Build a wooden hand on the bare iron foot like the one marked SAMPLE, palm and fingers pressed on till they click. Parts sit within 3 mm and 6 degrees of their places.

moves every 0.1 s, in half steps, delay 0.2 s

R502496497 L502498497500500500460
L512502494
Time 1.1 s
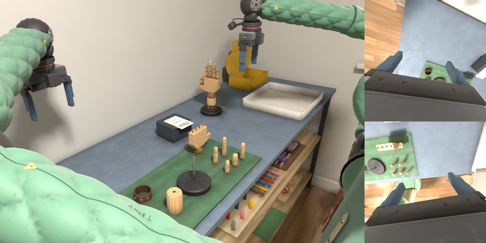C527 R565569504500600500555500584110e688540494 L407580435500600500555500584110e439544313

L531510487
L554522479
R501496496 L576534472
L589542467e490510466
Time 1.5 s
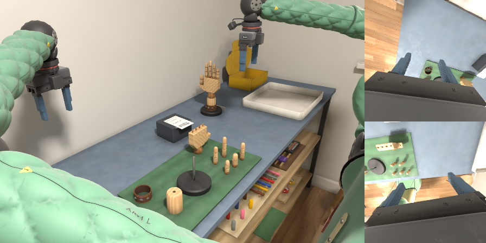C527 R565569504500600500555500584110e689540494 L411582433500600500555500584070e439544311

L593544468e492508470
L596548467e493508471
L596548467
L596548467
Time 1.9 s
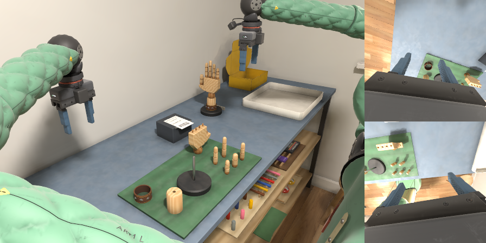C527 R565568504500600500555500584110e688540494 L429591427499600500555500584070e437544302

L593548468e494512488
L593550468e494512491
L595548469e496508495
L593548468e496510499
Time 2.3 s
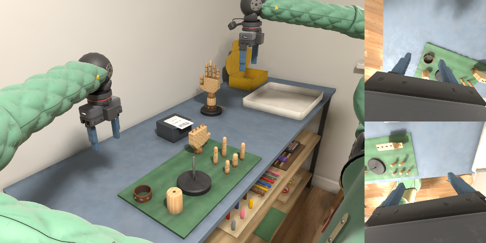C527 R565569504500600500555500584110e688540494 L448602421499600500555500584070e436546295

L593548468e496510502
L593548468e495512507
L597548466e496510512
L595546466e497508515
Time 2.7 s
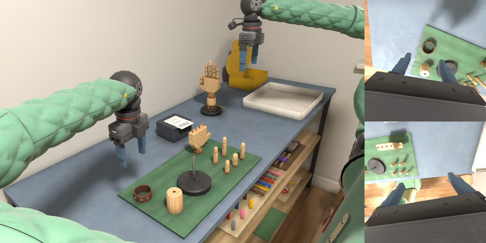C527 R565569504500600500555500584110e688540494 L468613415499600500555500584070e435546293

L595546466e496508519
L580538470e498508523
L563528476e499506522
L540522484
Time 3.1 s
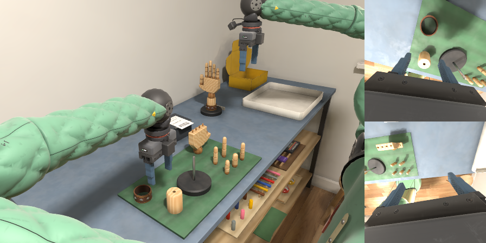C527 R565569504500600500555500584110e688540494 L487623409500600500555500584070e435547295

L517514493
L506510495
L502506497
hold
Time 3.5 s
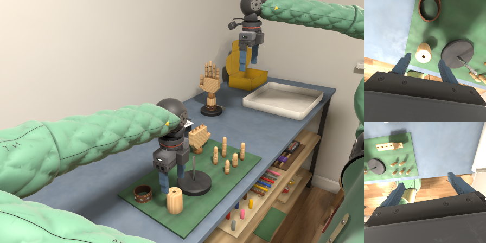C527 R565569504500600500555500584110e688539494 L494627406500600500555500584070e435547297

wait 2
L500498497
hold
L499496494
hold
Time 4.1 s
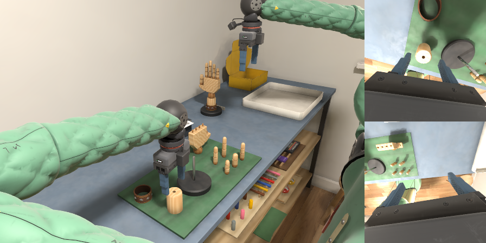C527 R565569504500600500555500584110e688540494 L494628406500600500555500584070e435548298

hold
hold
L502512494
L502528490
L501544491
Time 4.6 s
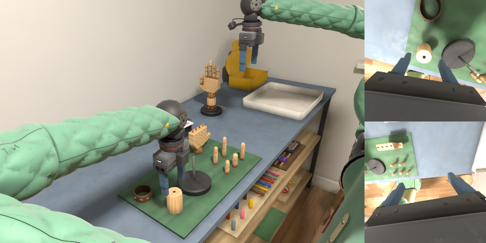C527 R565569504500600500555500584110e688540494 L494628406500600500555500584070e435548297

L501552496e492526519
L501548498
L501532498
L501514496
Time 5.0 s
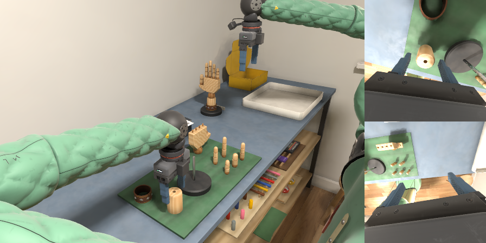C527 R565569504500600500555500584110e688539494 L494636405500600500555500584070e434552298

L501502496
hold
L501498498502500501460
L501498498502500501460
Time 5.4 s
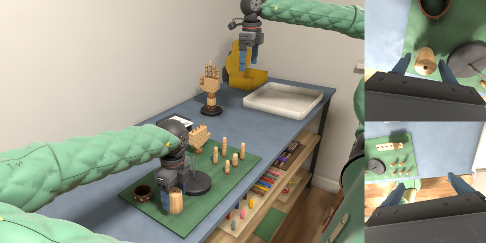C527 R565569504500600500555500584110e688540494 L494641405500600500555500584070e433554299

L501496498500500500460
L500496497
hold
hold
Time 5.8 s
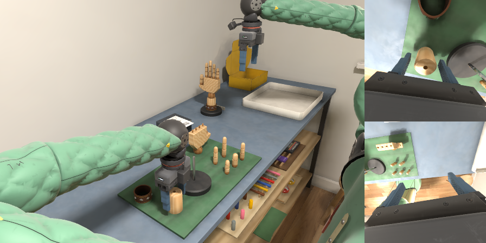C527 R565569504500600500555500584110e688540494 L494641405500600500555500584070e433554299

hold
L501498498500500500460
L501498498500500500490
L501498498500500500490
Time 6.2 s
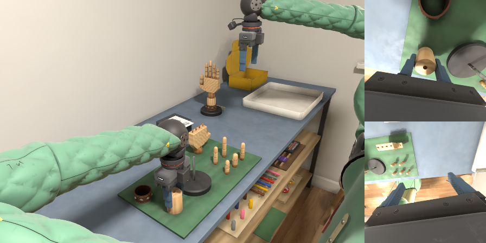C527 R565569504500600500555500584110e688539494 L494641405500600500555500584046e433554299

L501498498500500500490
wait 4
L502476497
L506450499
L519422511e515462513
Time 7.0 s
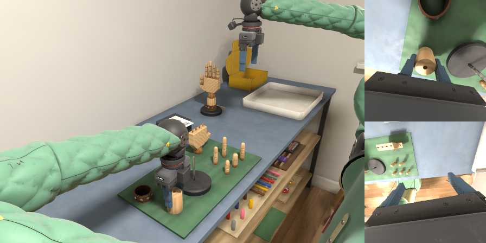C527 R565569504500600500555500584110e688540494 L494641405500600500555500584046e433554299

L536408525e523450531
L544402545e528448551
L542410561e529458567
L535422579e530466580
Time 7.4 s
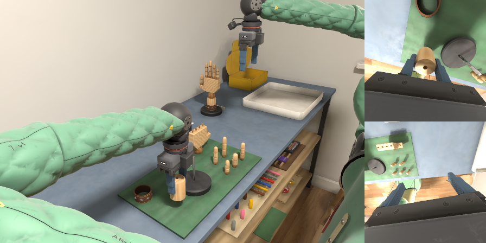C527 R565568504500600500555500584110e688539494 L498627407500600500555500584046e436546301

L527438583e529474584
L528460576e527484580
L528480561
L522498535
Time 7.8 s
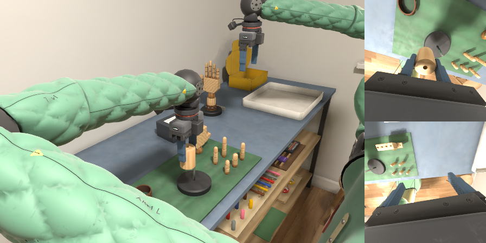C527 R565569504500600500555500584110e688539494 L505612423500600499555501584046e443538315

L513506516
L504508501
L502506497
hold
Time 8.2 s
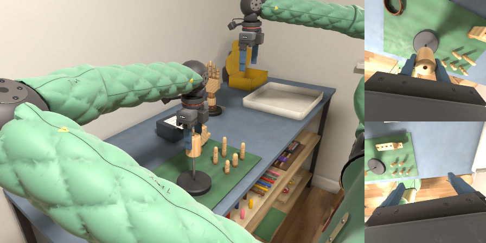C527 R565569504500600500555500584110e688539493 L510610432500600499555501584046e446537325

hold
L501498498
hold
hold
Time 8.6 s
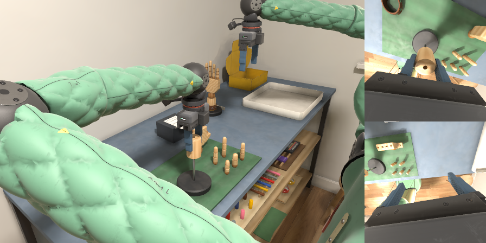C527 R565569504500600500555500584110e688539493 L510611432500600500555500584046e446537325

hold
L500500497
L500502497
L501504498
L502506497
L501508496
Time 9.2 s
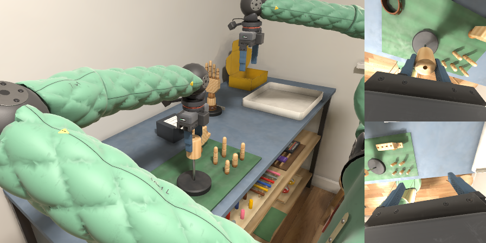C527 R565569504500600500555500584110e688539493 L510612432500600500555500584046e445538325

L500508497
hold
hold
hold
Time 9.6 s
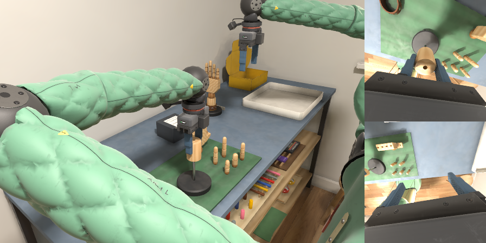C527 R565569504500600500555500584110e688539493 L510614432500600500555500584046e445539326

hold
hold
L502496497
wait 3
L500514497
L500534497
L500558497e493528520
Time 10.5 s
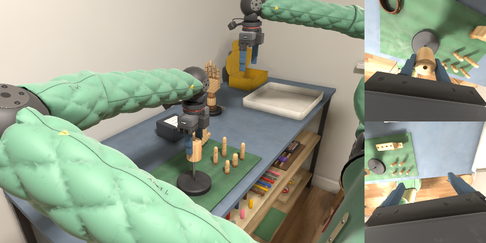C527 R565569504500600500555500584110e688539493 L510614432500600500555500584046e445539326

L501570498
L502572497
L502562497
L501544498
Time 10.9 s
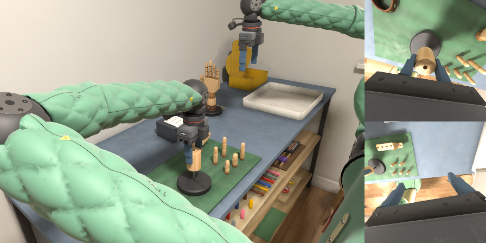C527 R565569504500600500555500584110e688539493 L510625432500600500555500584046e444543328

L500526497
L501510498
hold
hold
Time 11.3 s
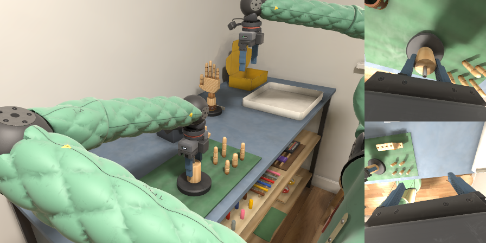C527 R565569504500600500555500584110e688539493 L510636432500600500555500584046e442549331

hold
L500500497502500501516
hold
hold
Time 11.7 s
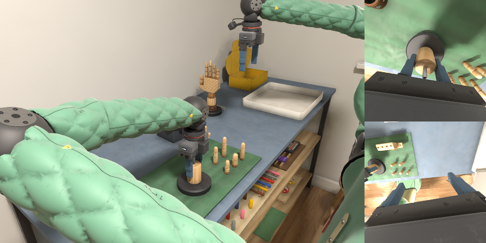C527 R565569504500600500555500584110e688539493 L510636432500600500555501584046e442549331

hold
L501488498500500500518e502494504
L501472498
L484464501
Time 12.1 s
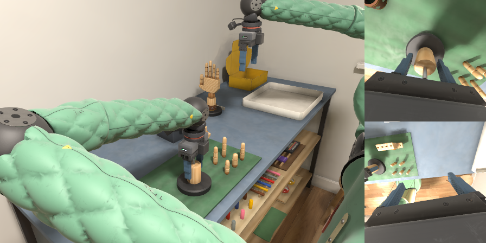C527 R565569504500600500555500584110e688539493 L510636432499600500555500584072e442549331

L459466506
L430478502
L408490492e478520458
L398500475e474522443
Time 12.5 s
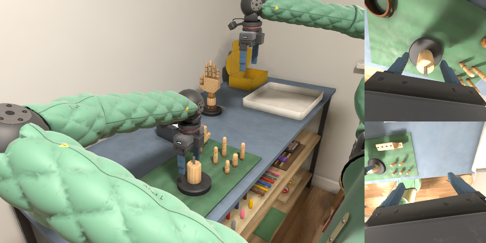C527 R565569504500600500555500584110e688539493 L505630433499600500555500584080e442547328

L401504460e473524434
L406506449e473526430
L414510445500500500500e476526430
L428512449e481524440
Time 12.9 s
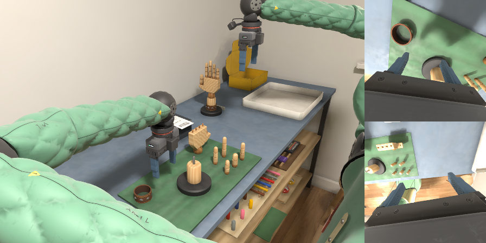C527 R565569504500600500555500584110e688539493 L484631428500600500555500584080e437550315

L443512460e487520456
L466512476
R501498498 L485512487
L496510495
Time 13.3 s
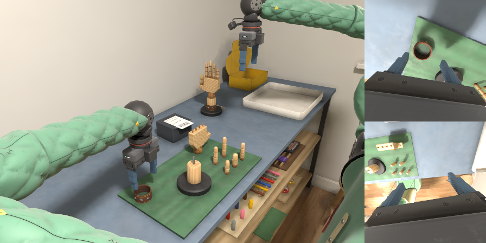C527 R565569504500600500555500584110e688539494 L470634419500600500555500584080e433554301

L500506497
hold
hold
L501498498
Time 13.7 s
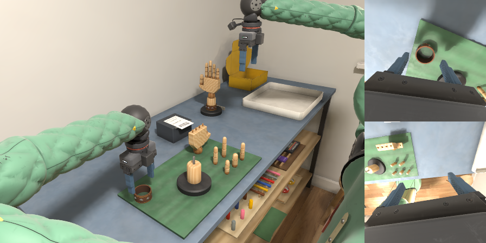C527 R565569504500600500555500584110e688540494 L469636418500600500555500584080e432555300

hold
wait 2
L502516497
L501536498
L500544497
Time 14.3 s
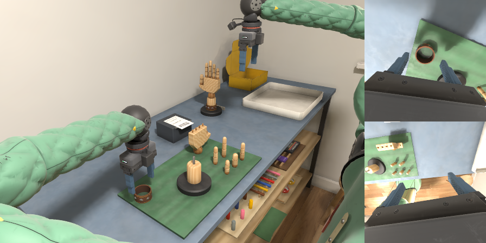C527 R565569504500600500555500584110e688539494 L469636418500600500555500584080e432556300

L500534497
L502518497e498510510
L502506497
hold
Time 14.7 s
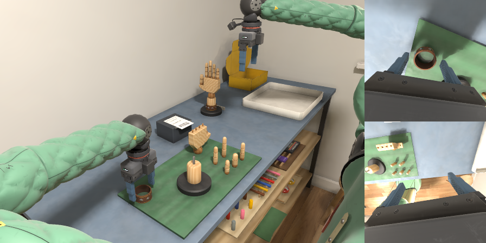C527 R565569504500600500555500584110e688539494 L469644418500600500555500584080e431560301

L501498498500500500460
L501498498500500500460
L500498497500500500460
L500496497500500500460
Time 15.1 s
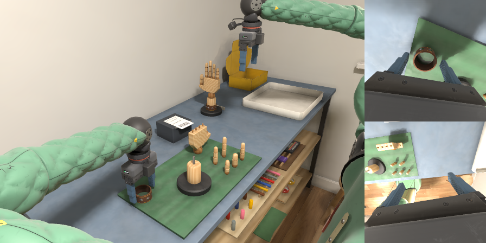C527 R565569504500600500555500584110e688539494 L469645418500600500555500584080e431560301

L500496497500500500490
L501498498500500500490
L501498498500500500490
hold
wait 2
